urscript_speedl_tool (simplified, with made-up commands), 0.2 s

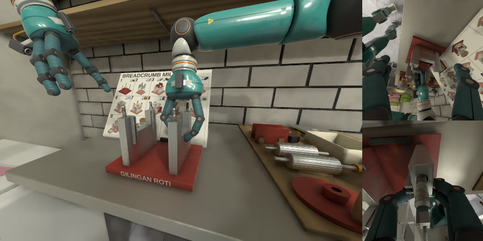R 2 104 277, -3 97 -23, 96 -3 -26, 11, tips 0 -15 145, 12 14 146, -12 14 146. L -209 -10 281, 43 90 2, -6 1 100, 126, tips 0 75 146, 12 -74 147, -12 -74 147. Base. Head -20 14. Camera 186, 0 24 97, 100 0 0

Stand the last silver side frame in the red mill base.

right: speedl(in_tool([-0.003, 0.000, 0.006, 0.00, 0.00, 0.00]), a=5)
right: rq_move(231)
right: set_thumb([0.000, -0.144, 0.075])
right: set_index([0.000, 0.132, 0.064])
right: set_middle([0.000, 0.120, 0.052])
left: speedl(in_tool([0.000, 0.000, 0.000, 0.00, 0.00, 0.00]), a=5)
left: rq_move(1)
left: set_thumb([0.000, 0.000, 0.000])
left: set_index([0.000, 0.000, 0.000])
left: set_middle([0.000, 0.000, 0.000])
set_base([0.000, 0.000, 0.00])
set_head([0.00, 0.00])
